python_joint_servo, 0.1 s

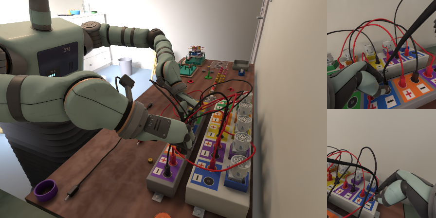R joints 100 74 -82 83 102 -34 55, 720 -239 174, 18 51 -84, 98 -7 17, 2, tips 12 29 104, 13 49 105, 6 38 52. L joints 98 40 -82 83 63 -46 115, 675 -34 70, 6 -58 -81, -100 -10 0, 2, tips 13 -28 104, 14 -48 106, 6 -38 53. Torso joints 128. Base. Camera 798 -531 437, -33 79 -51, 93 38 -1
right.servo_j([1.739, 1.290, -1.428, 1.442, 1.785, -0.592, 0.967])
right.gripper.move(0.002)
right.move_thumb(0.012, 0.029, 0.104)
right.move_index(0.013, 0.049, 0.105)
right.move_middle(0.006, 0.038, 0.052)
left.servo_j([1.706, 0.701, -1.438, 1.448, 1.096, -0.808, 2.007])
left.gripper.move(0.002)
left.move_thumb(0.013, -0.028, 0.104)
left.move_index(0.014, -0.048, 0.106)
left.move_middle(0.006, -0.038, 0.053)
torso.move(0.128)
base.move(0.000, 0.000, 0.000)

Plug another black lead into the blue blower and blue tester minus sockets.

right.servo_j([1.727, 1.063, -1.350, 1.086, 2.041, -0.740, 0.772])
right.gripper.move(0.000)
right.move_thumb(0.015, 0.045, 0.097)
right.move_index(0.016, 0.033, 0.097)
left.servo_j([1.701, 0.693, -1.429, 1.465, 1.058, -0.874, 2.107])
left.gripper.move(0.001)
left.move_thumb(0.015, -0.043, 0.099)
left.move_index(0.016, -0.032, 0.099)
